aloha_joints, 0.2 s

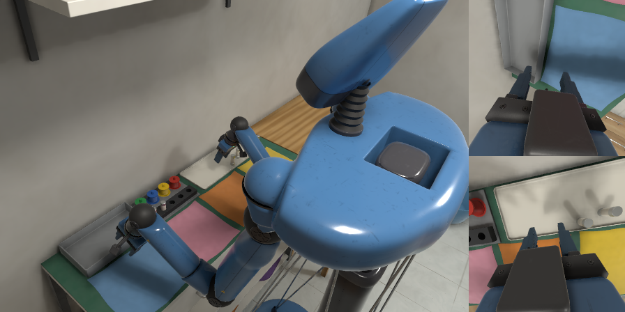R joints 10 23 99 4 -100 -9, 622 -298 102, 38 0 -93, 0 -100 0, 44. L joints 16 10 124 7 -108 -102, 522 311 134, 45 0 -89, -89 0 -45, 60. Torso joints 587. Base. Camera -190 759 1113, 46 -66 -60, -79 -61 7
[0.274, 0.176, 2.160, 0.129, -1.883, -1.780, 0.64, 0.178, 0.403, 1.727, 0.068, -1.750, -0.156, 0.47, 0.587, 0.000, 0.000, 0.000]

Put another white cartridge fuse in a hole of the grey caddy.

[0.274, 0.177, 2.160, 0.128, -1.883, -1.780, 0.64, 0.252, 0.421, 1.694, 0.092, -1.739, -0.221, 0.47, 0.587, 0.000, 0.000, 0.000]
